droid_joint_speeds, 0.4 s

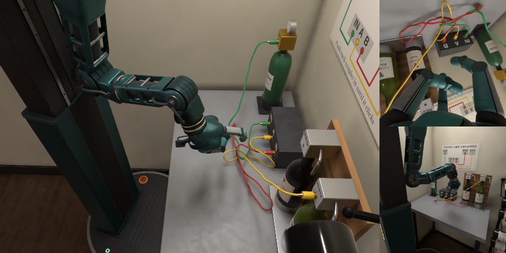R joints 8 -19 125 -5 -81 -75, 387 32 968, 55 49 -67, 3 80 60, 40, tips 0 30 107, 24 14 153, -24 14 152. Torso joints 829. Base. Camera 458 -485 1636, -23 61 -76, 95 33 -3

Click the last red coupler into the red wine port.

[-0.47, -0.01, -0.52, 0.04, 0.49, -0.10, 0.73, 0.000, 0.000, 0.000, 0.000, 0.000, 0.000, 0.000, 0.000, 0.000, 0.000, 0.000, 0.000, 0.000]
